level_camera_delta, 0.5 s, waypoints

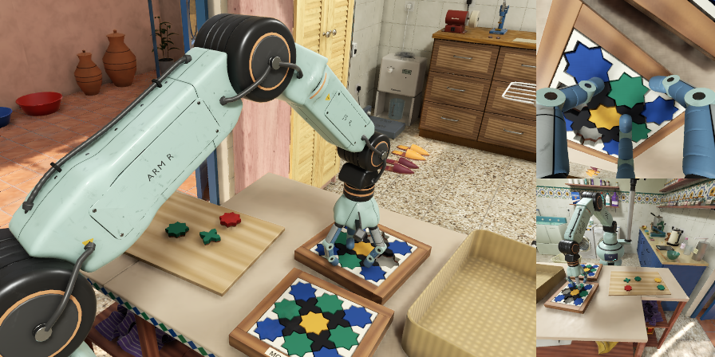R 179 596 755, 0 100 0, -80 0 59, 61, tips 0 -38 147, 35 20 147, -32 19 147. Base. Camera 641, 0 48 88, 100 0 0

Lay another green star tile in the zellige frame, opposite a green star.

R446473517500500500499t500500500i498499500m500500500 B500500501
